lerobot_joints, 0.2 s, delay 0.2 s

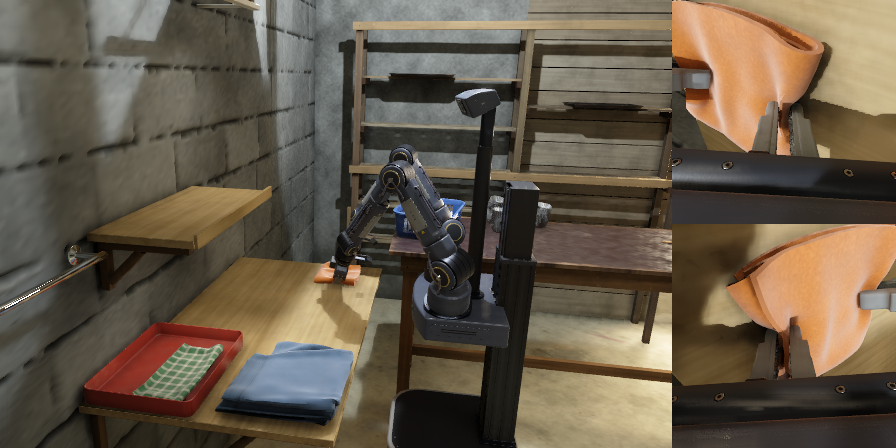R joints -20 36 -39 113 61 41 -58, 466 -166 21, 25 50 -83, 1 86 52, 9. L joints -38 45 -22 110 67 22 -37, 464 -46 22, 24 -51 -83, 1 85 -52, 10. Torso joints 418. Base. Camera 172 1816 770, 15 -95 -27, -99 -17 2
{"right_j1.pos": -20.0, "right_j2.pos": 36.0, "right_j3.pos": -39.1, "right_j4.pos": 113.3, "right_j5.pos": 60.7, "right_j6.pos": 41.0, "right_j7.pos": -58.2, "right_grip.pos": 8, "left_j1.pos": -38.0, "left_j2.pos": 45.2, "left_j3.pos": -22.2, "left_j4.pos": 109.7, "left_j5.pos": 66.7, "left_j6.pos": 21.6, "left_j7.pos": -36.8, "left_grip.pos": 9, "t1.pos": 417.5, "forward.pos": 0.0, "left.pos": 0.0, "turn_left.pos": 0.0}

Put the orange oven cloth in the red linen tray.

{"right_j1.pos": -24.3, "right_j2.pos": 33.9, "right_j3.pos": -42.5, "right_j4.pos": 113.7, "right_j5.pos": 58.4, "right_j6.pos": 41.8, "right_j7.pos": -54.8, "right_grip.pos": 4, "left_j1.pos": -42.9, "left_j2.pos": 43.6, "left_j3.pos": -26.6, "left_j4.pos": 109.5, "left_j5.pos": 62.3, "left_j6.pos": 23.6, "left_j7.pos": -30.4, "left_grip.pos": 5, "t1.pos": 417.4, "forward.pos": 0.0, "left.pos": 0.0, "turn_left.pos": 0.0}
